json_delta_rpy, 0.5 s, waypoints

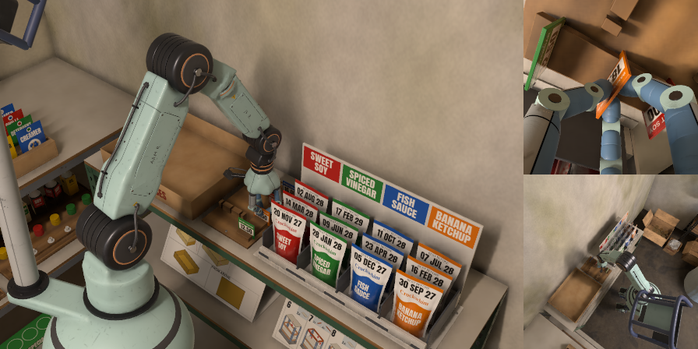R 369 -188 53, 0 1 -100, 94 -34 0, 7, tips 0 -7 146, 12 8 146, -12 8 147. Base. Camera -719 -572 1146, 72 26 -64, 33 -94 -1

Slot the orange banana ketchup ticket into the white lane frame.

{"arm": {"position": {"x": 0.0, "y": 0.0, "z": 70.0}, "grip": 0.00, "thumb": {"thumb_x": 0.0, "thumb_y": 8.7, "thumb_z": -4.0}, "index": {"index_x": -0.8, "index_y": -6.7, "index_z": -2.3}, "middle": {"middle_x": 2.1, "middle_y": -7.5, "middle_z": -2.6}}, "base": {"forward": -0.1, "left": 0.2, "turn_left": 0.0}}
